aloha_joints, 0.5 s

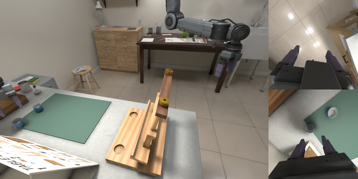R joints 40 83 -124 71 -7 13 72, 105 -696 129, 0 -1 -100, -35 94 -1, 56. L joints 5 1 7 85 29 -90 -36, 443 337 169, 0 0 -100, 0 -100 0, 94. Torso joints 659. Base. Camera 776 -413 513, -73 39 -56, 49 87 -4
[0.084, 0.014, 0.126, 1.492, 0.506, -1.577, -0.632, 1.00, 0.700, 1.446, -2.167, 1.231, -0.115, 0.235, 1.254, 0.59, 0.659, 0.000, 0.000, 0.000]

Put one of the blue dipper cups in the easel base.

[0.083, 0.015, 0.123, 1.495, 0.507, -1.581, -0.631, 1.00, 0.482, 1.301, -2.125, 1.000, 0.053, 0.332, 1.334, 0.59, 0.658, 0.000, 0.000, 0.000]
